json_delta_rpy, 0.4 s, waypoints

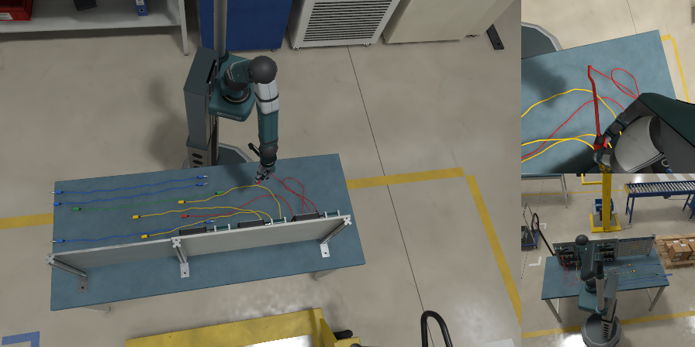R 258 -328 1153, -32 -57 -76, 64 46 -62, 0, tips 14 37 124, 17 59 125, 7 45 63. Base. Camera 219 -981 2802, 2 38 -92, 97 21 11

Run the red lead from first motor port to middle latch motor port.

{"arm": {"position": {"x": 52.9, "y": -68.7, "z": -44.0}, "rotation": {"roll": -12.9, "pitch": -5.1, "yaw": 7.7}, "thumb": {"thumb_x": 7.0, "thumb_y": 33.0, "thumb_z": -17.0}, "index": {"index_x": 5.9, "index_y": -34.1, "index_z": -19.0}, "middle": {"middle_x": 0.0, "middle_y": 0.1, "middle_z": 0.0}}, "base": {"forward": 0.1, "left": 0.0, "turn_left": 0.0}}
